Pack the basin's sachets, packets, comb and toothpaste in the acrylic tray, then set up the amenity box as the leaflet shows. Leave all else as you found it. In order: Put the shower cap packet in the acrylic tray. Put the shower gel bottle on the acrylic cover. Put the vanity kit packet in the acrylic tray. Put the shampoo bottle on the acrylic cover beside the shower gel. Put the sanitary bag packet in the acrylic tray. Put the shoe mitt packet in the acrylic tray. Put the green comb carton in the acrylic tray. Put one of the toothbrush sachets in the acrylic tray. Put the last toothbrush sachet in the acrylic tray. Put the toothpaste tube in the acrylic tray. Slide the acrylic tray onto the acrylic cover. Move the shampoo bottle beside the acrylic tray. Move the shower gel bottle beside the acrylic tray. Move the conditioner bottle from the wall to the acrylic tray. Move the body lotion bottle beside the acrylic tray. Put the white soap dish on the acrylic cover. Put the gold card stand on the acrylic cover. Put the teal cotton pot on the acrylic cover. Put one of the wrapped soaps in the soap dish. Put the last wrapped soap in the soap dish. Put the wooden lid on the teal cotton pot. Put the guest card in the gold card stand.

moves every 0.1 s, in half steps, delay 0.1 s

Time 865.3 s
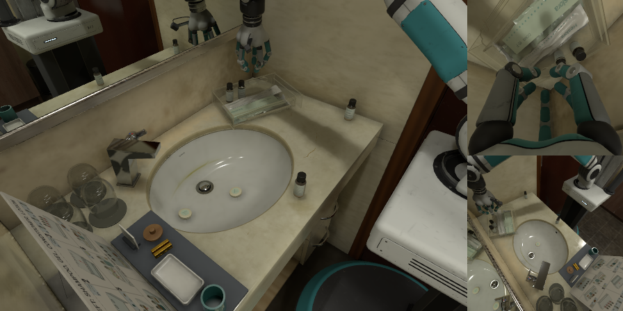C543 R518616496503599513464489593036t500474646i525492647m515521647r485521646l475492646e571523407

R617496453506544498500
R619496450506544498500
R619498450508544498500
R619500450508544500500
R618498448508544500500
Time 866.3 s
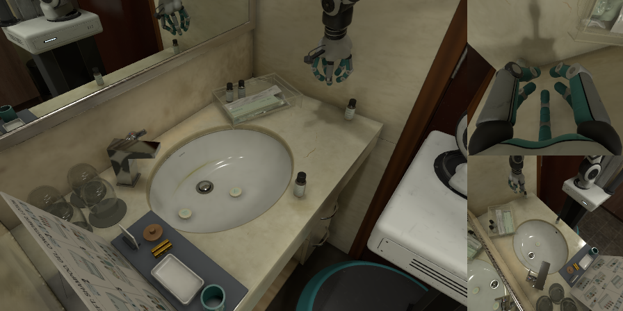C543 R578615471516597520538475589036t500474646i525492647m515521647r485521646l475492646e596495383

R582500465506528500500
R557498475504518501500
R535498485
R517498493
hold
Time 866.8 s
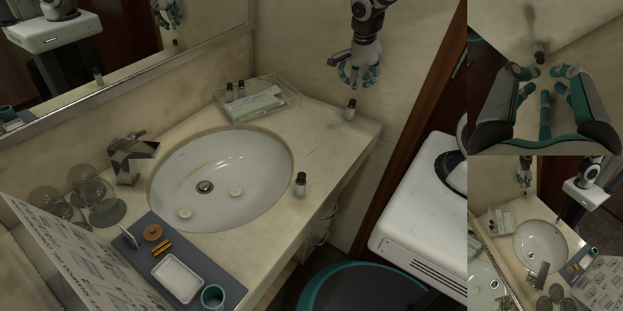C543 R595615464519596522553471580036t500474646i525492647m515521647r485521646l475492646e603491374

hold
hold
hold
R502524499
R504550499
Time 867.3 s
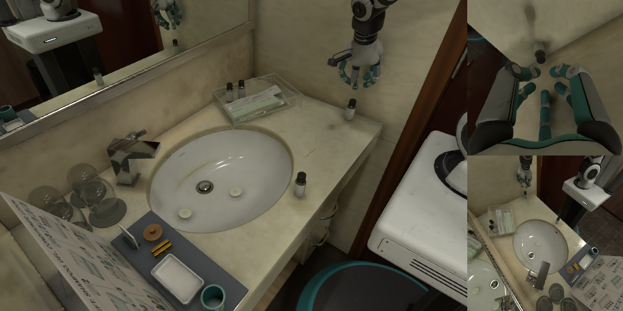C543 R595616465519596522553471580036t500474646i525492647m515521647r485521646l475492646e603491374

R504570499
R504574499
R502560499
R502538499
R501518498
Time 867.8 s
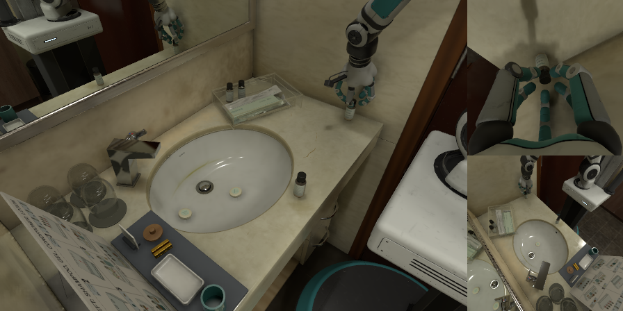C543 R595633465519596522553471580036t500474646i525492647m515521647r485521646l475492646e600496386

hold
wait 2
Rt500503500i496501500m498497500r502497500l503501500
Rt500505500i495502500m497496500r503496500l504501500
Ri495502500m497496500
Rt500505500i494502499m496495499r503496500l504501500
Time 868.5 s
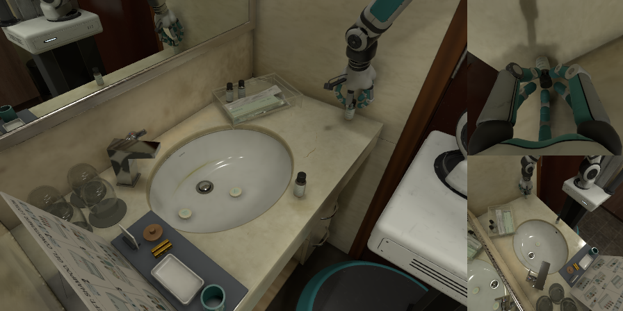C543 R595634464519596522553471580030t500477647i522493647m513518647r486519647l478493646e600497387

Rt500505500i494502499m496495499r503496500l504501500
Rt500505500i495501500m497496500r503496500l504501500
Rt500505500i496501500m497496500r503496500l504501500
Rt500499500i500499500m501500500r500499500l504501500
Rt500499499i501500499l504501500
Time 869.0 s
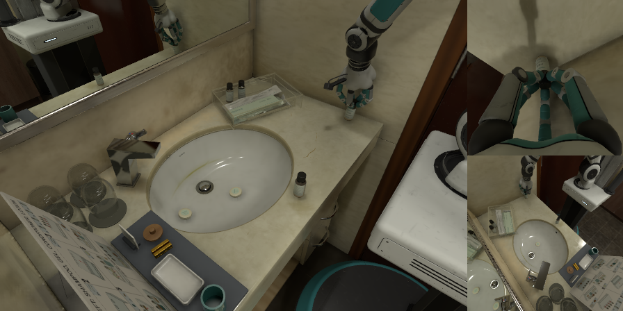C543 R595634464519596522553471580020t500482647i517495647m510514647r489515647l482494646e600497387

Rt500505498i495501498m497495497r504495497l503501498
Rt500509496i489504495m493491495r507491495l507503496
Rt500510496i487504494m491489494r508489494l510503494
Rm492490494r507489494
hold
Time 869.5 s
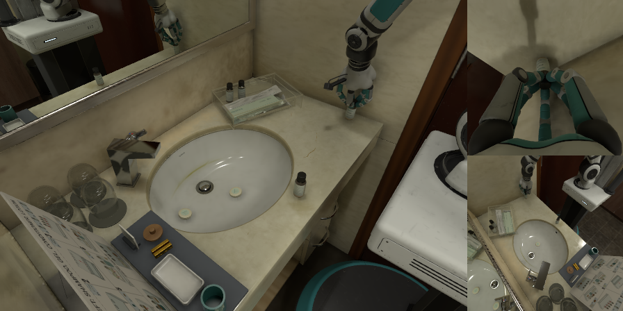C543 R595634464519596522553471580017t500483647i515495646m509513647r490513647l484495646e600497387

Rl510504494
hold
hold
R502476499500498500500
R498452501498494501500
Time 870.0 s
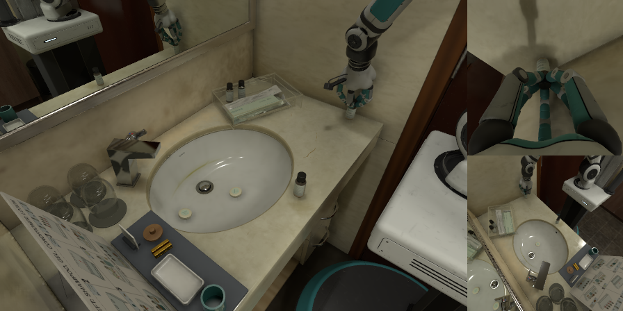C543 R595634464519596522553471580017t500483647i515495646m509513647r490513647l484495646e600497387

R486428508498482501500
R466420518496470501500
R433436534494462502500t500510495i488503494r508490493
R406460549494458502500
R392474559496458501500t500511494i486503492m492489493r508489492l512504493
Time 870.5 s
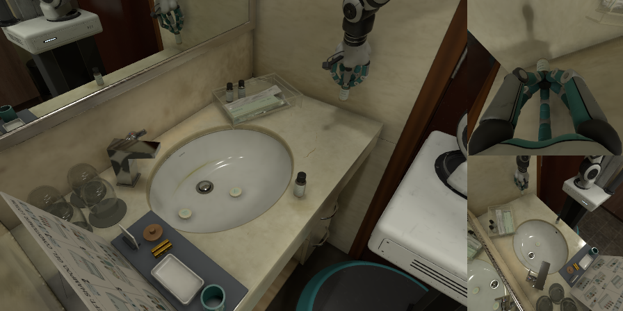C543 R582617471512597523529475592016t500483647i515495647m509513647r490513647l484495646e599494381

R388476560497456503500t500510495i488503493m492490494r507490493l510503494
R388478558499456504500i487503493m492490493r507489493l511504494
R390478558499456504500t500511494i486503492m491489492r508488492l512504493
R390476558501456502500t500513493i484504491m490488491r509487491l514505492
R390476558501458502500
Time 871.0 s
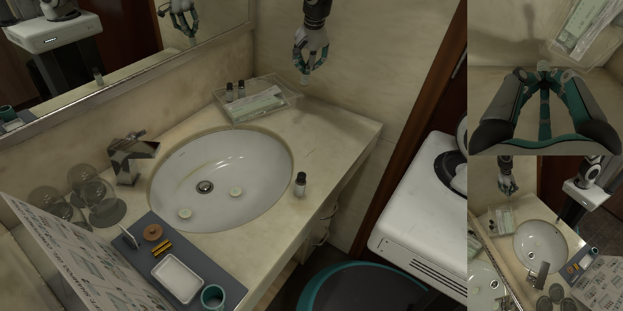C543 R554611486502597523494477597016t500483647i515495646m509512646r490513646l484494646e591500390

R390476558503458503500
R392478557503456503500m491488492
R392478557505456503500
R396486556507458504500
R421518542507462504500
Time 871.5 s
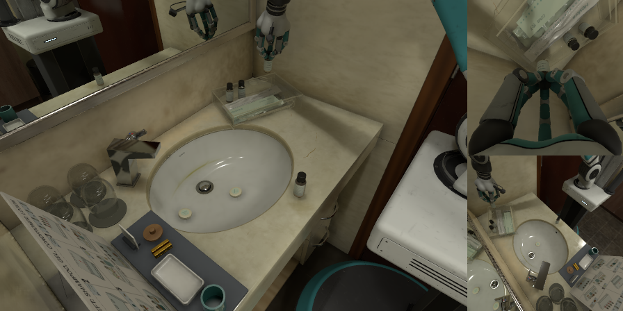C543 R524606502491597524457475587016t500484647i515495646m509512646r490513646l484494646e579512402

R451548525505468503500
R481554512505478503500
R497542503
R502522499502496501500
hold
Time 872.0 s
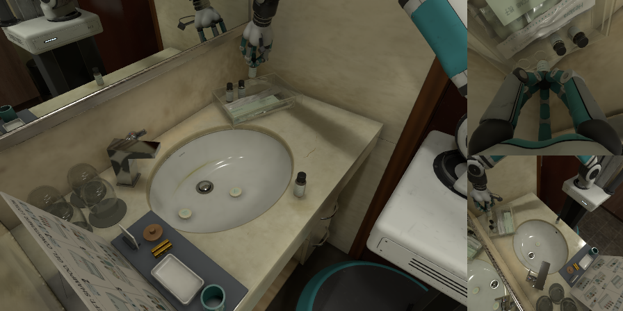C543 R514617507485596525440471575016t500484647i515495646m509512646r490513646l484494646e574523409

Rt499513493i484503491m490489492r509487492l513505493
hold
hold
R501498498498500499500
R501500498492500494500
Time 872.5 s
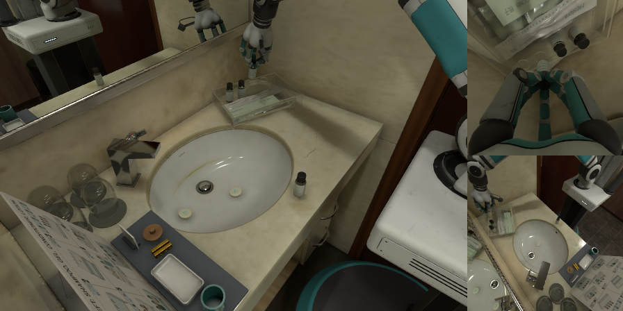C543 R514617507485596525440471575016t500484647i514495646m508513646r489513647l484494646e574523409

R499504498487500491500
R498504501484500488500
R498506499485500490500t499513493m492488492
R499508498489500493500t499513492
R501508498t499513492
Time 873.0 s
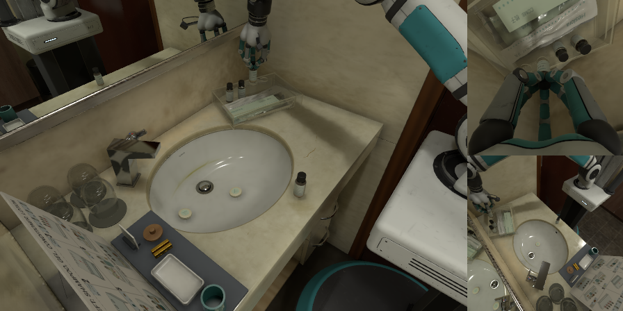C543 R514619507493599513438486577016t500484647i514495646m509512646r489513647l484494646e570532413

R501508498498500499500t499513492
R501508498t499513493
Rt499513493
Rt499513493i485504491
Rt498513493m491489493l514504492
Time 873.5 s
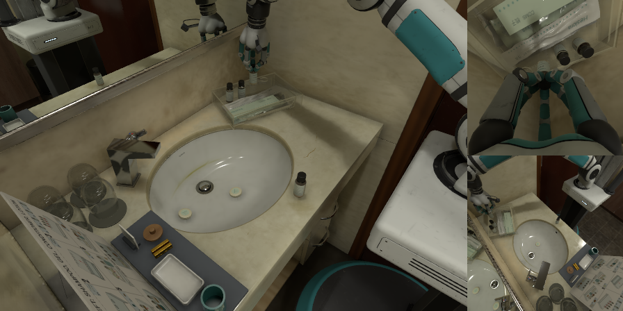C543 R514621507494599511438488578016t500484646i514495646m509512646r490513647l484495646e569535415

Rt498513493
R502502499t498513493
R502514499t498513492r510487491l514505492
R501528498t499512494i487503493m493490494r508489493l512504494
R501534498t499510495i489502494m494492495r507491494l509504495
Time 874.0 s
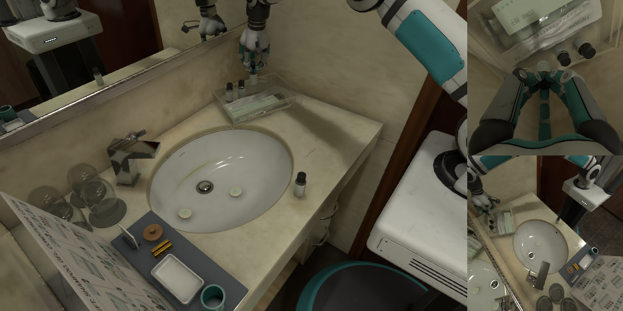C543 R514623507494599511438487578016t500484646i514495646m509513647r490513647l484494646e569535415

R501534498t499510495
R502528499t499510495
R501522498t499510495
R501516498
R501512498
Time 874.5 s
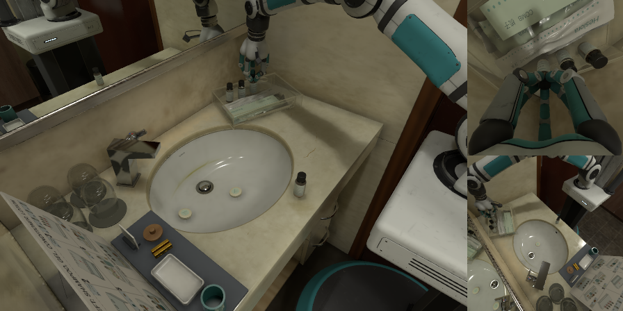C543 R514631507494599511438488578016t500484647i515495646m509513647r489513647l484495646e569538416

hold
hold
hold
hold
R502498499t499509495m494493495l509503495
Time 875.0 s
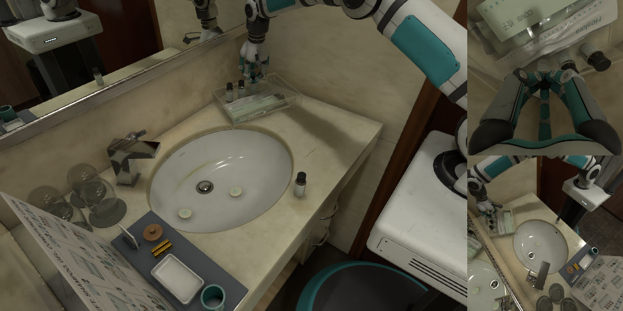C543 R514633507494599511438487578016t500484647i515495646m509513647r489513647l484495646e568539416

Rt499505498i495501498m497496498r503495498l504501498
Rt500499500i500500501m500499500r500500501l500501500
Ri501500500m501500500r500501500l499500500
Rm500500499r500500499
Rt500500499i500500499m500501499r500501499l499500499
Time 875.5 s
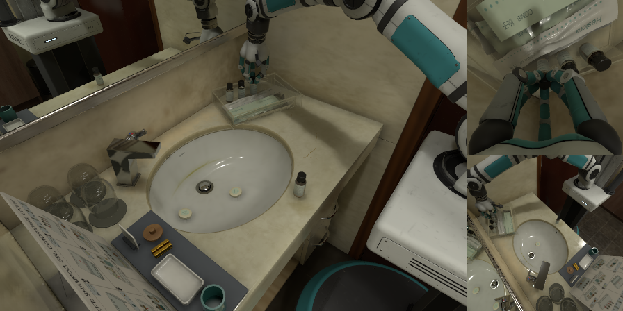C543 R514633507494599511438488578020t500482647i516495647m510514647r489514647l482494647e568539417

Rt500499499i501499499m501501499r499501499l499500499
Rt500495500i505498500m503505500r497504500l495498500
Rt500495500i505498500m504505500r497504500
R501498498m503504500r498503500
Rt500499500m501501500r500501500l499500500
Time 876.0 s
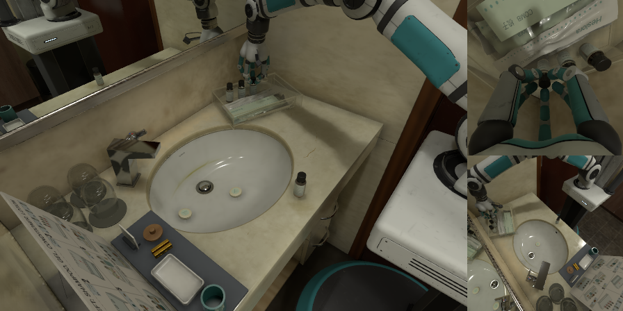C543 R514633507494599511438488578030t500477647i521493647m513519646r486518647l478492646e568539417

Ri501500500
hold
Rl501500500
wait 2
R502482499t500497500i503499500m502503500r498503500l497499500
R502458499
R504430486500496500500m502502500
R509412466496488499500
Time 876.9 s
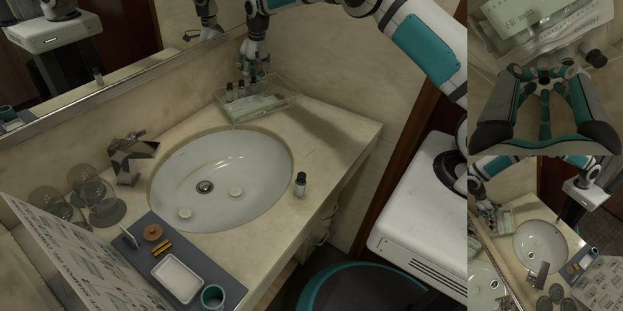C543 R514629507494599511438487578034t500475647i523492647m514520646r485520647l476492646e569537416

R513424438494484500500
R519462411494484500500
R524488391494484500500
R526496377492482500500
R530496368492482500500
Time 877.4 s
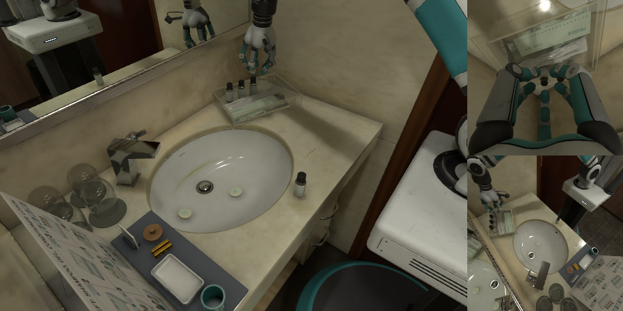C543 R518615489493600507429490569036t500474647i524492647m515521646r484521647l475492646e574517404

R530498362492482500500
R530498362490482501500
R530498362490480501500
R530498362490480503500
R528498362490480503500
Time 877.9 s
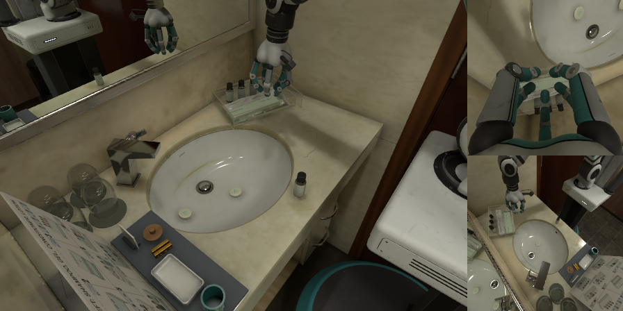C543 R526615449491600498417494555036t500474647i525492647m515521646r484521647l475492646e585497380

R531498364490482503500
R531498364492482502500
R531498364492480502500
R529498364490480503500
R527498367490482503500
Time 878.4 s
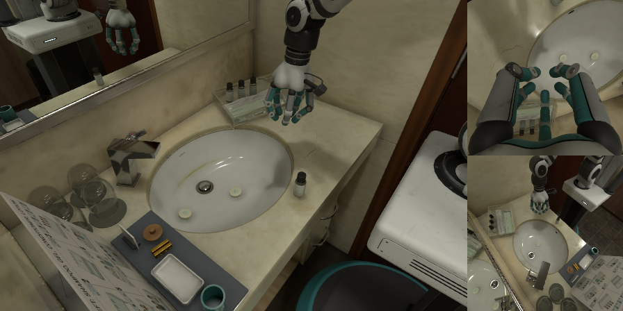C543 R533615416490599491409494542036t500474647i525492647m515521646r484521647l475492646e594490364

R526498376491482505500
R524498391493484504500
R518498420494490502500
R512498449496496501500
R504498478496498501500
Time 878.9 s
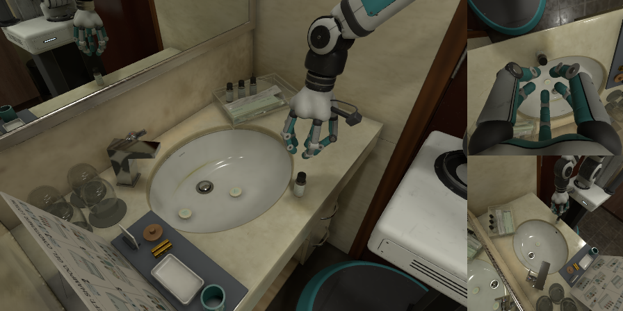C543 R539615385489598484404494529036t500474647i525492647m515521646r484521647l475492646e608487349

R501498496
R501500502
hold
hold
hold
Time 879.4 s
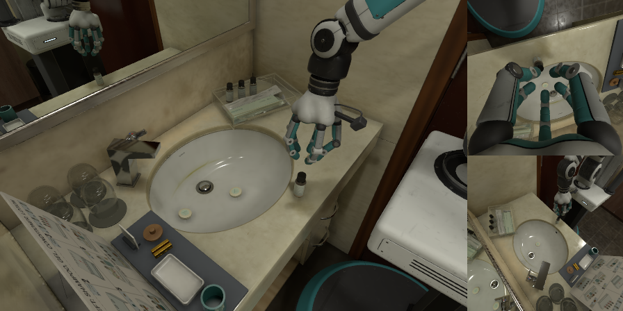C543 R539615382488598483404494528036t500474647i525492647m515521646r484521647l475492646e609487348

hold
hold
R501498502
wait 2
R502504501
R502524501
R502548501
R501568504
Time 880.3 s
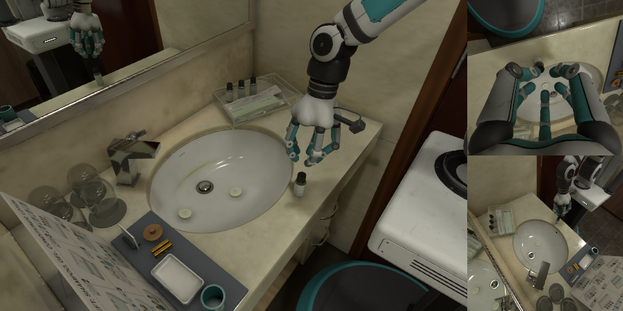C543 R539619382488598483404494528036t500474647i525492647m515521646r484521647l475492646e607487350

R501574504
R502560501
R502540501
R502518501
hold
